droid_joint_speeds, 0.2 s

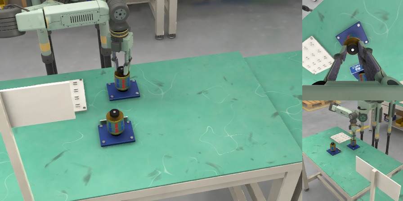R joints 43 108 -73 134 -66 89 -56, 509 156 121, 0 0 -100, 51 86 0, 30. Torso joints 619. Base. Camera 1780 -8 1088, -73 16 -67, 22 98 0

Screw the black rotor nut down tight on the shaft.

[-0.01, 0.03, -0.02, 0.00, 0.01, -0.03, 1.96, 0.83, 0.002, 0.000, 0.000, 0.00]
